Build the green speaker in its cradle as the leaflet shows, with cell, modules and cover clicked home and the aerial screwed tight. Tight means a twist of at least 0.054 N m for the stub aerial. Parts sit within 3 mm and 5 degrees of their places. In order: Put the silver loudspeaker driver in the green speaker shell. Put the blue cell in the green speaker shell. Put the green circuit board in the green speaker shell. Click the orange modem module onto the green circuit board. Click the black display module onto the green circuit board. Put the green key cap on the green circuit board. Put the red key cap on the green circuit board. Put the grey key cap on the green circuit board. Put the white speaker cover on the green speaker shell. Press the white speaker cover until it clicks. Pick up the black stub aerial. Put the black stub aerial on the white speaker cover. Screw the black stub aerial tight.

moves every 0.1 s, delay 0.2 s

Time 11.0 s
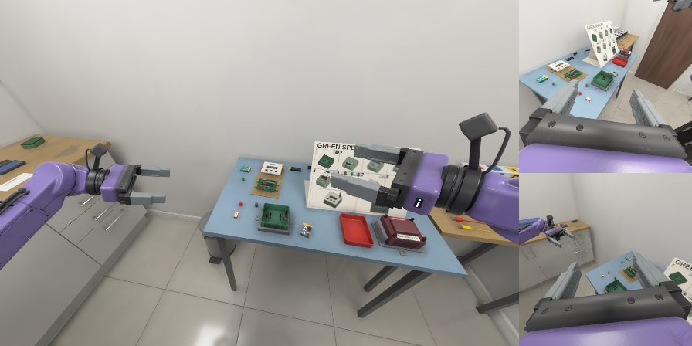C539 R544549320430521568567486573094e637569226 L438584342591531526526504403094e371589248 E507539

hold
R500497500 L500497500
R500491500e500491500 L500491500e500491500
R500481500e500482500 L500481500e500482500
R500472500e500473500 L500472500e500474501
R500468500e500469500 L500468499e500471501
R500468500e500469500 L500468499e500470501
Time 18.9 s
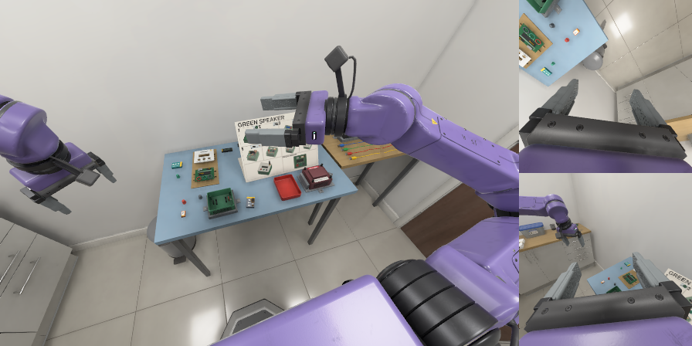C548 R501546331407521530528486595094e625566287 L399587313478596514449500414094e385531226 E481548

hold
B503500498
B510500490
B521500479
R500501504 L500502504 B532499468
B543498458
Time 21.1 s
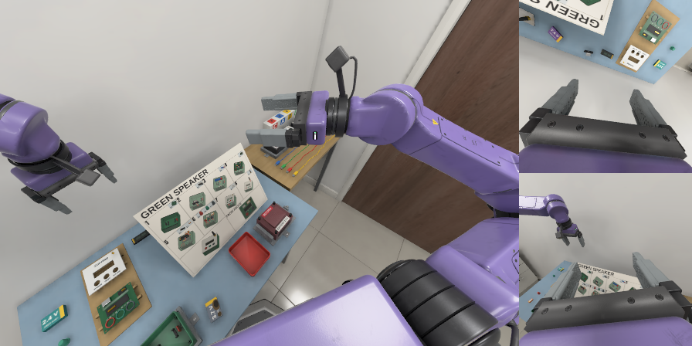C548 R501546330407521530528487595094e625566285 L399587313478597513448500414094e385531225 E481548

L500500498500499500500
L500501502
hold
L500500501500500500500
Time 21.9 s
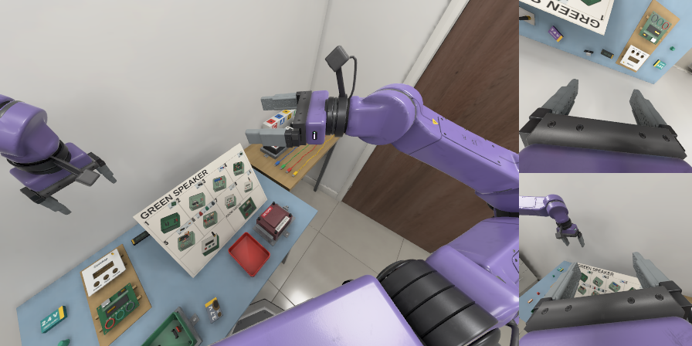C548 R501546331407521530528486595094e625566286 L399587313478597513449500414094e385531226 E481548

hold
L499507504500500500488
L498516508500500500476
L496528514
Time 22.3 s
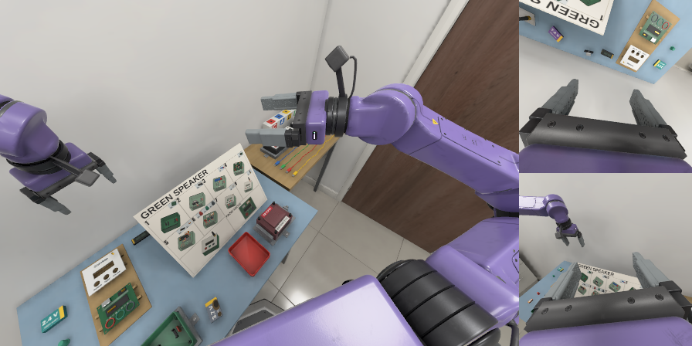C548 R501546331407521530528486595094e625566286 L399587313478597513449500414094e385531226 E481548

L495538520500500500488
L494548526
L493555529500500500488
L493559531
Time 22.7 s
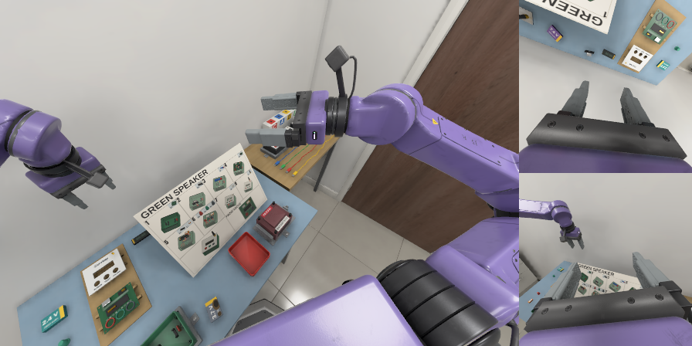C548 R501546331407521530528486595094e625566287 L398595318478597513449500414058e384534232 E481548

L492561531501500500496
L492562532
L492563532501501500500
L492563532
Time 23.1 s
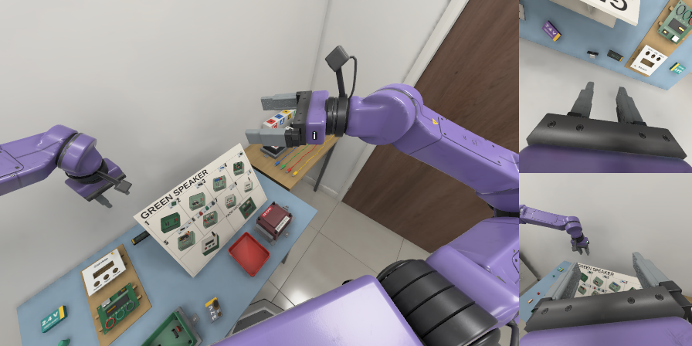C548 R501546331407521530528486595094e625566286 L396610326478597512449499414042e384538240 E481548

L493563532
L493563529
L494562526
L495559520
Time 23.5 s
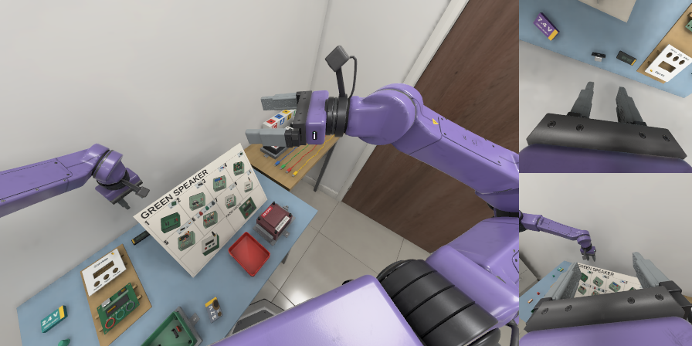C548 R501546331407521530528486595094e625566286 L393629335478597513449499414042e386547252 E481548

L496554515
L498545510
L499535506
L499524503
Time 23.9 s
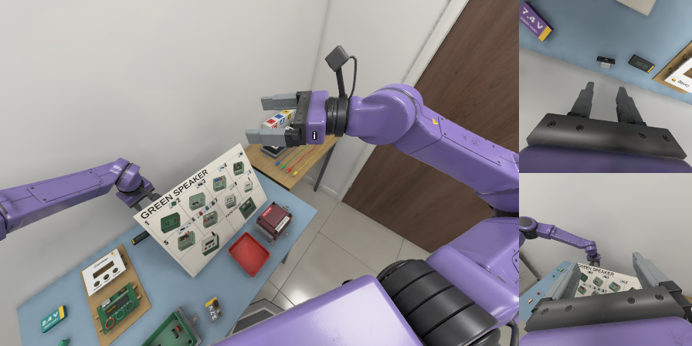C548 R501546331407521530528486595094e625566286 L392648342478597513449500414042e389557262 E481548

L500515501
L500508500
hold
hold
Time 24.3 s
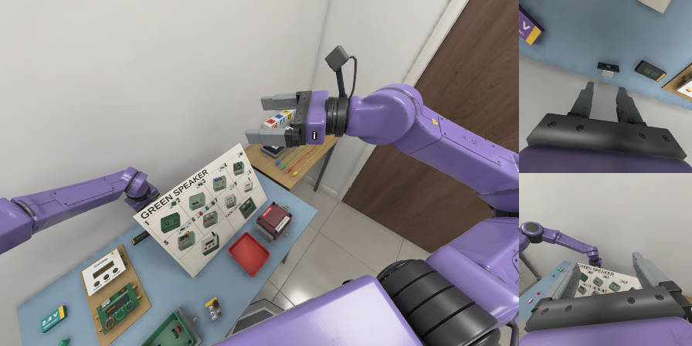C548 R501546331407521530528486595094e625566286 L391657344478597513449500414042e390563265 E481548

hold
hold
L499505500
L498510500
L498516501
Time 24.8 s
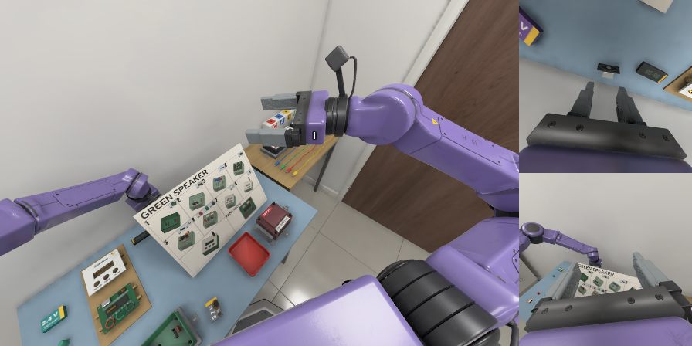C548 R501546331407521530528486595094e625566287 L391658344478597513449500414042e390563265 E481548

L497520501
L497523501
L497524500
L498521500
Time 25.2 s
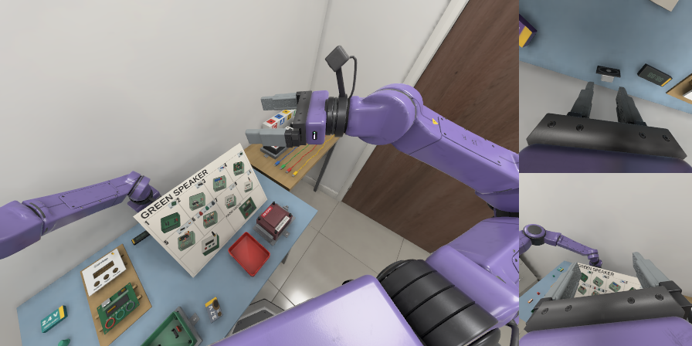C548 R501546331407521530528486595094e625566287 L391663344478597513449500414042e390565266 E481548

L499517500
L500512500
L500508500
hold
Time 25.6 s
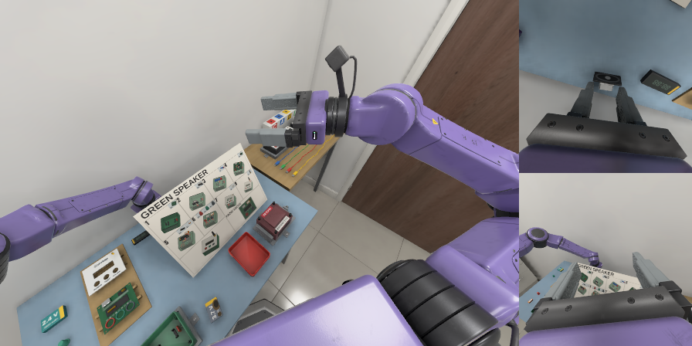C548 R501546331407521530528486595094e625566286 L390669344478597513449500414042e391569268 E481548

hold
hold
hold
L500500500500500500460
L500500500500500500460
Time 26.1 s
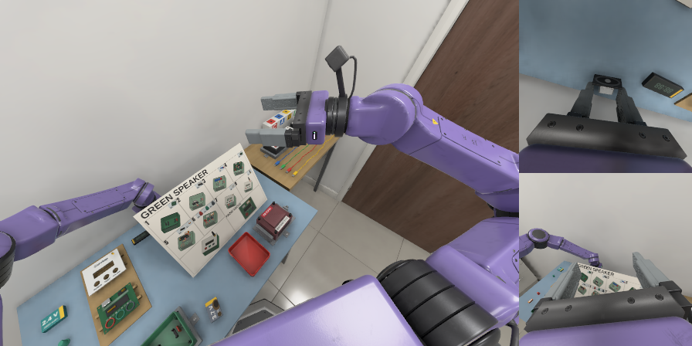C548 R501546331407521530528486595094e625566287 L390671344478597513449500414042e392571268 E481548

L500500500500500500464
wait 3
L500495500
L500488500
L500475500
